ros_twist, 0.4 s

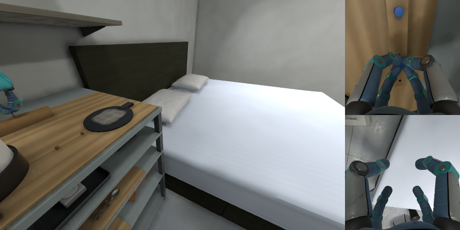R 423 -269 387, 21 1 -98, 69 -71 14, 56, tips 0 -35 123, 35 0 123, 0 35 123, -34 0 123. L 515 530 81, 10 20 -98, -32 93 16, 5, tips 0 9 122, 10 0 122, 0 -10 122, -9 0 122. Base. Head 0 32. Camera 166 0 273, 85 0 -52, 0 -100 0

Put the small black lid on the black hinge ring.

right_twist: {linear: {x: 0.000, y: 0.000, z: 0.000}, angular: {x: 0.00, y: 0.00, z: 0.00}}
right_gripper: {position: 0.056}
right_thumb: {thumb_x: 0.000, thumb_y: 0.000, thumb_z: 0.000}
right_index: {index_x: 0.000, index_y: 0.000, index_z: 0.000}
right_middle: {middle_x: 0.000, middle_y: 0.000, middle_z: 0.000}
right_ring: {ring_x: 0.000, ring_y: 0.000, ring_z: 0.000}
left_twist: {linear: {x: -0.001, y: -0.012, z: 0.037}, angular: {x: 0.00, y: 0.00, z: -0.02}}
left_gripper: {position: 0.000}
left_thumb: {thumb_x: 0.000, thumb_y: 0.000, thumb_z: 0.000}
left_index: {index_x: 0.000, index_y: 0.000, index_z: 0.000}
left_middle: {middle_x: 0.000, middle_y: 0.000, middle_z: 0.000}
left_ring: {ring_x: 0.000, ring_y: 0.000, ring_z: 0.000}
cmd_vel: {linear: {x: 0.000, y: 0.000}, angular: {z: 0.000}}
head: {pan: 0.00, tilt: 0.00}
